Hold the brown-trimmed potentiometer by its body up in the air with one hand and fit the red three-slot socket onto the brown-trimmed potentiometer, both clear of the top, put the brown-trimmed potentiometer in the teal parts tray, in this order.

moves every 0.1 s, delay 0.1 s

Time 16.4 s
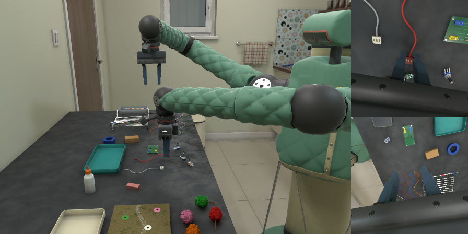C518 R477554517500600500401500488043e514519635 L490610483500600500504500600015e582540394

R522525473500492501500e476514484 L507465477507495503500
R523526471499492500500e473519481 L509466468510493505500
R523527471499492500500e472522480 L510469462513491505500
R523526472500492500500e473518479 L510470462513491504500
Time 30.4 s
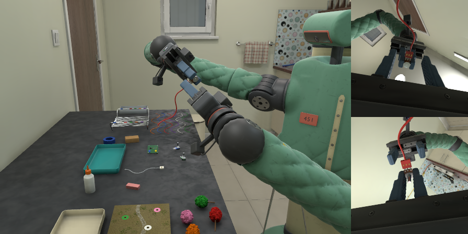C518 R512531423541530414555567550014e481529596 L510538416458473587445432452050e644610348

R487508512507501499500 L527501483487500494500
R479516515512503499500 L529500486484500492500
R472523516516504498500 L529500488483500491500
R468528517519505498500 L529499488483500491500
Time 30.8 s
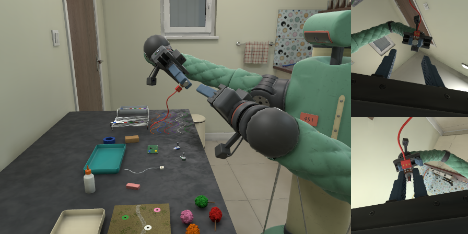C518 R501539430539544419559555559014e483530599 L523539409456500590436430468050e658593338

R467530517520505499500 L527499488484500492500
R467529518520506499500 L521499491487500494500
R467529518519507499500 L515499494491500496500
R466529518519508500500e499492494 L509500498495501498500
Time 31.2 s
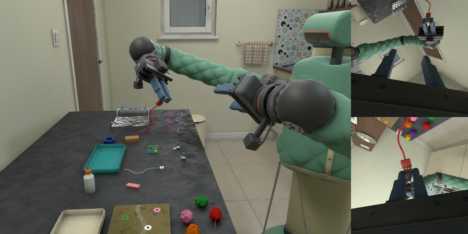C518 R487552437534564431566536566014e484529601 L530539405456518588431431479050e667580333

R466528518519508501500e499489491 L504499499
R467529518519509501500
R467528519519509501500 L502498500500500500500
R467527519518509502500
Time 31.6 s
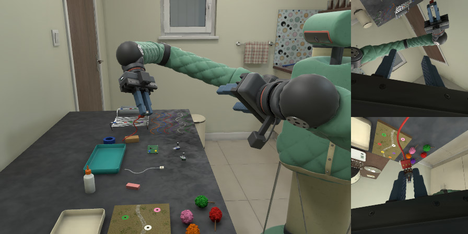C518 R474564444527579445573520565014e484525599 L531539405457518588430431480050e668579333

R467527519518510502500
R466527519518511503500
R466527519517510503500
R467527519517510504500
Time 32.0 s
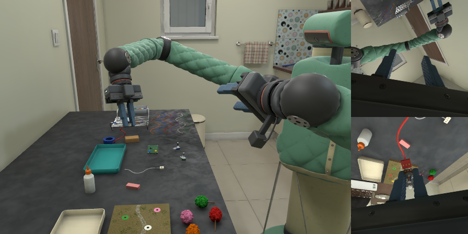C518 R459576452518591463582507557014e485518594 L531539405457518588430431480050e668579333

R466527519517511505500e497480475
R466525519516511506500
R466526519516511506500
R468527519515511506500
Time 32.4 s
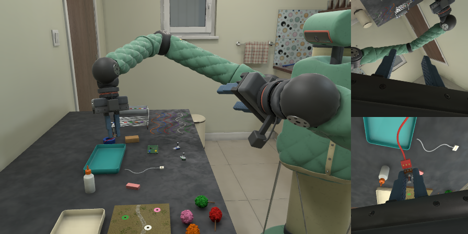C518 R444588460508598484590500544014e484510587 L531539405457518588430431480050e668579333

R471528517514510506500
R478531513511508505500
R484533509507506504500
R492536505
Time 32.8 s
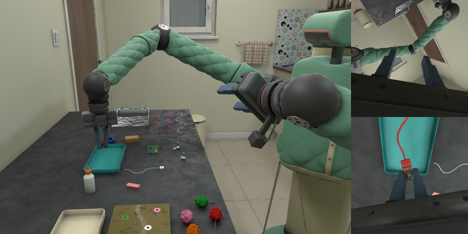C518 R434602466501600499594500533014e483506577 L531539405457518588430431480050e668578333

R499536502501501501500
R501530501
R502522500
R502513500
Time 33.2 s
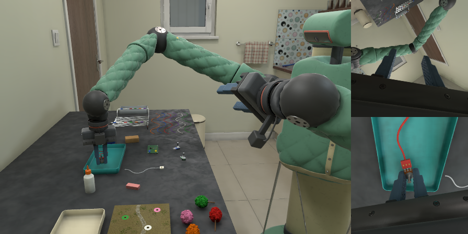C518 R433615467500600500595500532014e480509574 L531539405457518588430431480050e668578333

R502507500
R501502501
R501500501
hold
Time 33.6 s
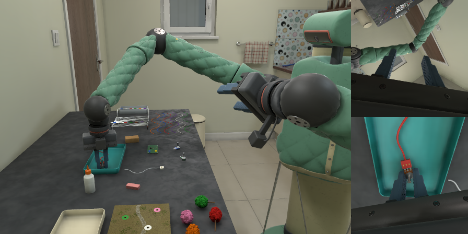C518 R433618467500600500595500532014e480510574 L531539405457518588430431480050e668578333

hold
hold
R501499500500500500519
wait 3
R502498501
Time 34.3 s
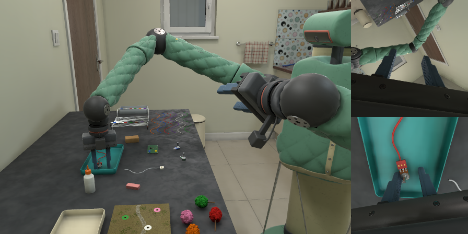C518 R433618466500600500595500532034e480510573 L531539405457518588430431480050e668579333

R502494501
R502488501
R503478501
R506469503500500501513
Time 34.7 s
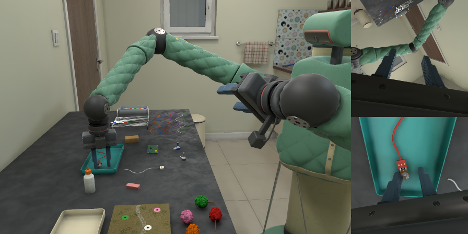C518 R433614467500600500595500532033e481509575 L531539405457518588430431480050e668578333

R513461506
R519458510500500500523
R522459512
R521464512500500500503
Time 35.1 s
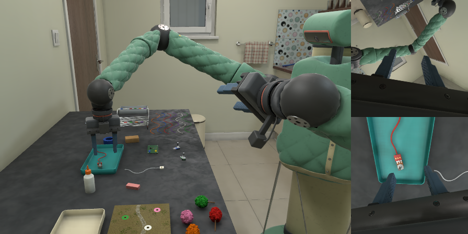C518 R439600469499600500595501532056e486505584 L531539405457518588430431480050e668579333

R516474508
R510483505
R505492502501500499500
hold
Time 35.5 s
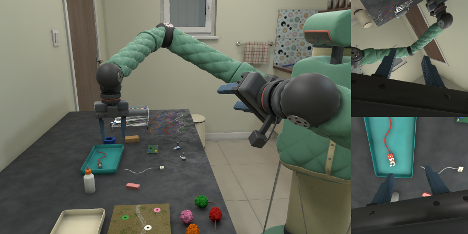C518 R444590472499600500595501533059e488503588 L531539405457518588430431480050e668579333

hold
hold
R502497501
hold
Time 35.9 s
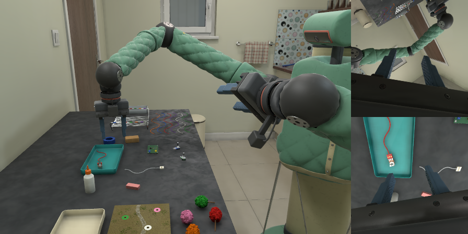C518 R444590472500600500595500533059e488503588 L531539405457518588430431481050e668579333

hold
L501499500
hold
hold
hold
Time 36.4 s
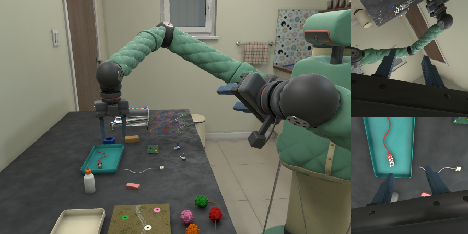C518 R444590472500600500595500533059e488503588 L531539405457518588430431480050e668579333

hold
hold
hold
hold
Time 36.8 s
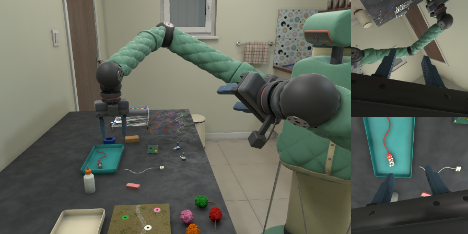C518 R444590472500600500595500533059e488503588 L531539405457518588430431480050e668579333

hold
hold
hold
hold
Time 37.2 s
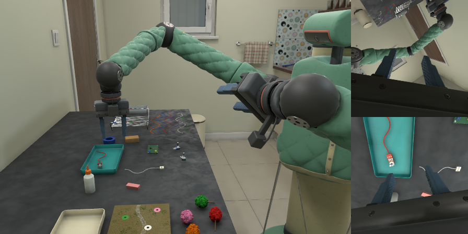C518 R444590472500600500595500533059e488503588 L531539405457518588430431480050e668579333

done
